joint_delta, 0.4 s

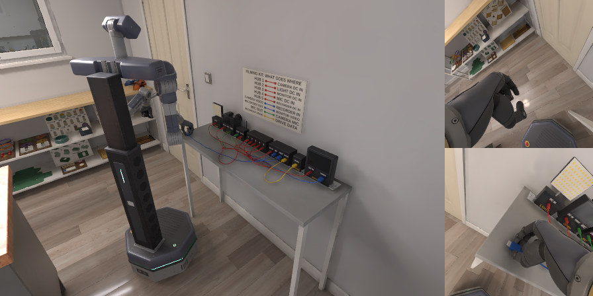R joints -54 -2 19 95 -32 -74 70, 414 -84 15, 4 7 -100, 87 -48 0, 14, tips 15 33 124, 24 63 125, 5 62 125, -10 40 60, -21 40 54. L joints -24 2 13 114 -24 -104 66, 385 205 109, -4 -22 -97, -47 -86 21, 6, tips 17 -32 106, 18 -63 108, 6 -44 74, -10 -40 66, -21 -39 59. Torso joints 723. Base. Camera -1002 -1028 835, 79 37 -49, 40 -92 -5

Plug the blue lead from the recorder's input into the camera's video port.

R513493505564508456469486t503529487i498485494m500484493r500501497l500501498 L500500500500500500500501t500500500i500501500m500500500r500500500l500500499 B500500500
